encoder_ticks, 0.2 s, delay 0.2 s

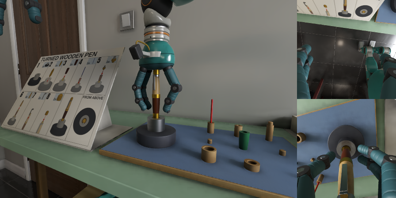R joints 140 15 -99 60 119 -79 -8, 511 147 884, 0 0 -100, 23 97 0, 42, tips 0 -30 146, 12 29 147, -12 29 147. L joints 135 113 -71 116 -60 114 -50, 351 390 1057, 0 0 -100, 0 -100 0, 126, tips 0 75 145, 12 -74 147, -12 -74 147. Torso joints 357. Head 22 7. Camera 177 34 941, 92 37 -12, 37 -93 0
3645,2219,927,2731,3407,1149,1958,42,0,-30,146,12,29,147,-12,29,147,3590,3333,1240,3368,1368,3348,1478,126,0,75,145,12,-74,147,-12,-74,147,357,2295,2126

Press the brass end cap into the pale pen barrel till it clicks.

3622,2211,922,2730,3391,1165,1960,42,0,-30,145,12,29,147,-12,30,147,3588,3330,1238,3364,1365,3347,1474,126,0,75,145,12,-74,147,-12,-74,147,357,2294,2126
